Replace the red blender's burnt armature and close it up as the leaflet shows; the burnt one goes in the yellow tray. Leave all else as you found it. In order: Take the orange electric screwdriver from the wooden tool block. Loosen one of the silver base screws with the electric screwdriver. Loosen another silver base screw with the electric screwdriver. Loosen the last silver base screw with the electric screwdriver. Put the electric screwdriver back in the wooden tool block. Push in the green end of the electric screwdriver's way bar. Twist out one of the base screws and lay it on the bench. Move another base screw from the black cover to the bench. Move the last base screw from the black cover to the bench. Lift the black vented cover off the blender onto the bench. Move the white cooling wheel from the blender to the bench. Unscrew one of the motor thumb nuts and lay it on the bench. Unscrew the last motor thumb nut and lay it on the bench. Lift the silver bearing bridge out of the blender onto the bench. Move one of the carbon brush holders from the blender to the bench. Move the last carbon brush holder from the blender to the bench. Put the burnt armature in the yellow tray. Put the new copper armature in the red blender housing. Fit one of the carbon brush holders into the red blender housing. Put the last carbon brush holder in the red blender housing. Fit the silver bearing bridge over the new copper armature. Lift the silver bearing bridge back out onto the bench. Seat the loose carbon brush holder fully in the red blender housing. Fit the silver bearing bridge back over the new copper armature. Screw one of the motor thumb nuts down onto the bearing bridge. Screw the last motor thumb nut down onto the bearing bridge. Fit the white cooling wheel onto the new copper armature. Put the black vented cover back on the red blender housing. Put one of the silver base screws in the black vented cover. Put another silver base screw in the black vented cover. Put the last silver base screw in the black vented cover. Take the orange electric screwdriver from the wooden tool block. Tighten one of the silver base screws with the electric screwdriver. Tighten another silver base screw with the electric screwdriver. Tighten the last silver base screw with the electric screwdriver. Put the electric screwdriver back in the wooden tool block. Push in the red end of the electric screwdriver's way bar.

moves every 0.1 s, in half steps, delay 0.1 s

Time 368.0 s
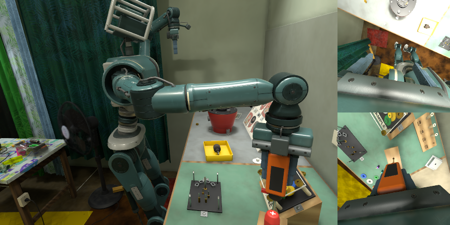C518 R558583347499600499585500447042e486533367 L510512556500600501495501400110e462479609

hold
hold
R501496502
R502496503
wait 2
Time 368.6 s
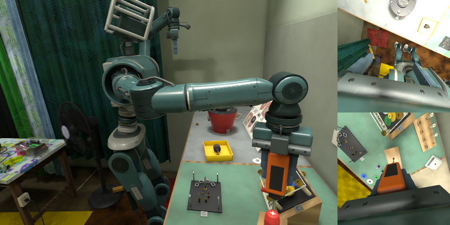C518 R559583347499600499585500447042e487533367 L510512556500600501495501400110e462479609

hold
R499506503
R499514503
R498522501
R498524501
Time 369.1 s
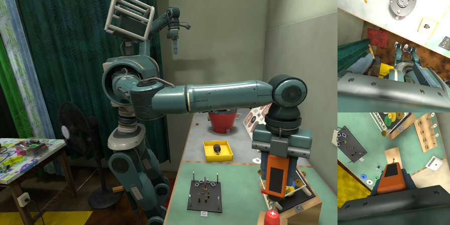C518 R559585347500600499585500447042e486533367 L510512556500600501495501400110e462479609

R498534501
R500546500
R500554500e498508501
R501554502
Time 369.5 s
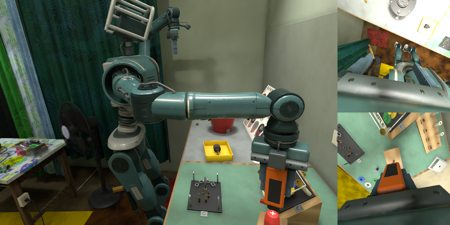C518 R559594347500600499585500447042e486536366 L510512556500600501495501400110e462479609

R499542503
R499528503
R499512503
hold
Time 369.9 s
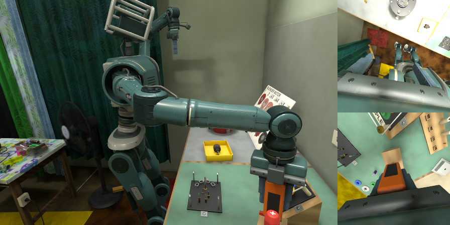C518 R559602347500600498585499447042e487538367 L510512556500600501495501400110e462479608

hold
R501500502502498499520
hold
hold
hold
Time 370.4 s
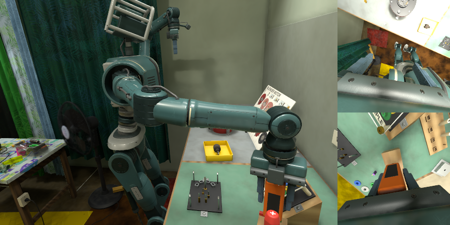C518 R559602348500600499585499448054e487538367 L510512556500600501495501400110e462479608

R497502499
hold
hold
hold
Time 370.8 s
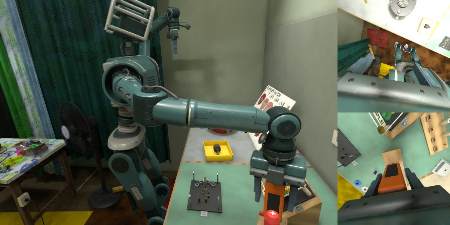C518 R559602348500600499585499447062e486538367 L510512556500600501495501400110e462479608

hold
hold
R501500497
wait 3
R500466500
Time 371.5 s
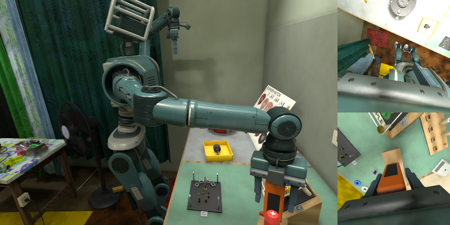C518 R559602347500600499585499447062e487538367 L510512556500600501495501400110e462479608

R498430501
R493404504499502498500
R481404510498500497500
R454420528496500493500
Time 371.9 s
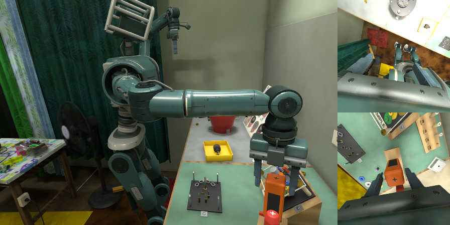C518 R558588348501600499585498447062e485535366 L510512556500600501495501400110e462479608

R426444544494500492512
R413466553494500492500
R414490552496500491521
R438538541496500491500
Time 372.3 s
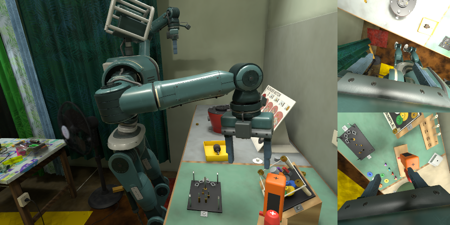C518 R543577357507600494585491447078e467532361 L510512556500600501495501400110e462479608

R463588524496500491516
R484616513496500491500
R493616504496500491515
R497614502496500491500
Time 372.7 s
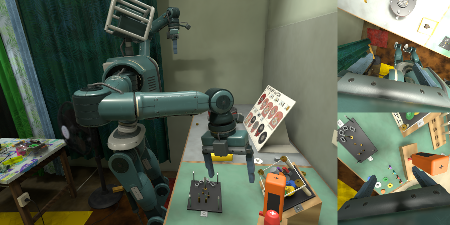C518 R536595362514598490583483448102e454533360 L510512556500600501495501400110e462479608

R498608501496500491500
R506588498497500492500
R513560494
R516532492499500498500
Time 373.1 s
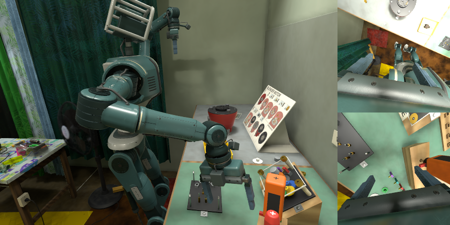C518 R537615361520597488582477448110e455534360 L510512556500600501495501400110e462479608

R517510489
R515500490
R513498491
R513500494
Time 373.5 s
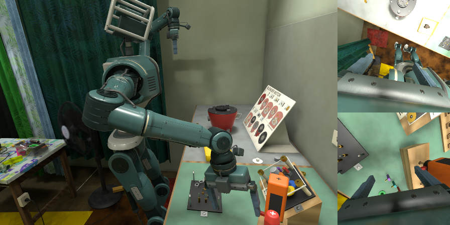C518 R540618359520597487582476448109e459536360 L510512556500600501495501400110e462479608

R513500494
hold
hold
hold
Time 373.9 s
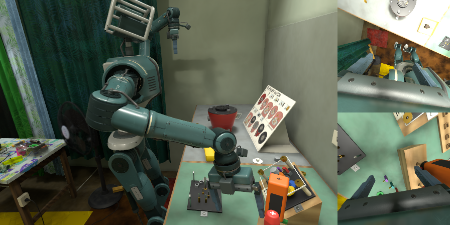C518 R542618358520597487582476448110e461536360 L510512556500600501495501400110e462479608

hold
hold
R487490506
R474478515
R466468520
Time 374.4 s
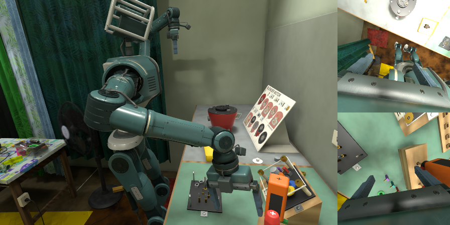C518 R540616359520597487582476448110e460536360 L510512556500600501495501400110e462479608

R465462523
R466450525
R465440528
R463452531e459498503 Le501500502
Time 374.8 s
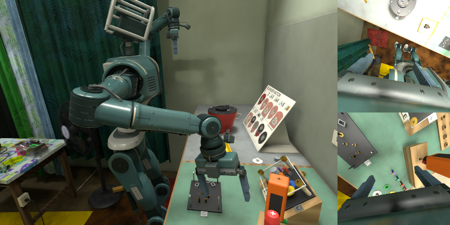C518 R533607364521597487582476448110e451533360 L510512556500600501495501400110e462479608

R468474531
R480490520
hold
hold
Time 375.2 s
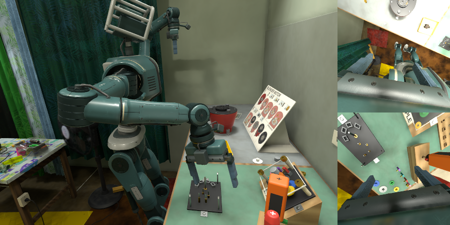C518 R527602370521597487582476448110e444532361 L510512556500600501495501400110e462479609

hold
hold
hold
hold
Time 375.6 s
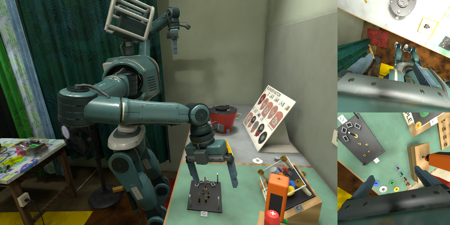C518 R527602370520597487582476448110e444532361 L510512556500600501495501400110e462479609

hold
hold
hold
hold
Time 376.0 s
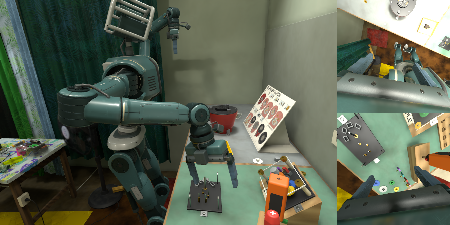C518 R527602369520597487582476448110e444532361 L510512556500600501495501400110e462479609

done
